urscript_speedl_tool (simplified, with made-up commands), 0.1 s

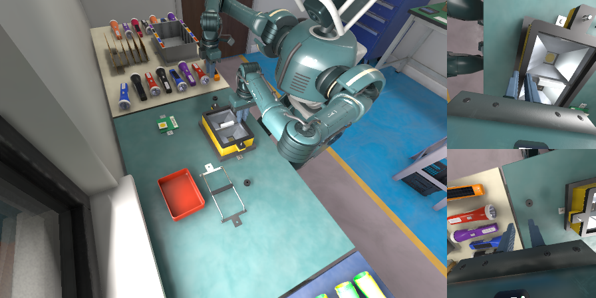R -29 554 831, 0 100 1, 44 1 -90, 28. L 106 608 609, 0 100 -1, -90 0 -44, 14. Base. Camera 690, 4 80 60, 100 -5 0

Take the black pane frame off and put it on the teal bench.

right: speedl(in_tool([0.000, 0.000, 0.000, 0.00, 0.00, 0.00]), a=5)
right: rq_move(189)
left: speedl(in_tool([0.000, 0.000, 0.000, 0.00, 0.00, 0.00]), a=5)
left: rq_move(255)
set_base([0.000, 0.000, 0.00])
